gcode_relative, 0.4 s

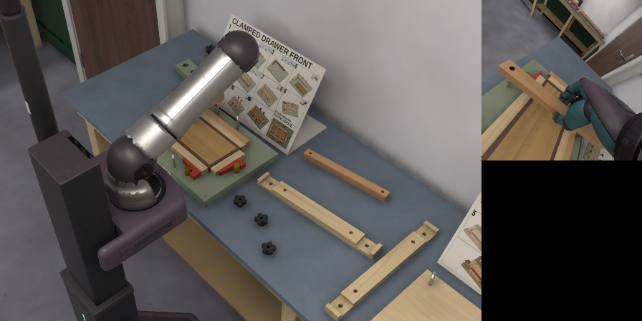R 445 317 113, -1 0 -100, -10 99 0, 20, tips 16 28 125, 21 64 126, 4 63 125, -12 61 122, -28 59 109. Base. Camera -438 -948 1440, 47 53 -71, 75 -66 0

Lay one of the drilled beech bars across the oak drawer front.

G91 G1 X-0.2 Y-0.6 Z-12.3 A0.0 B0.0 C0.2 S5.1
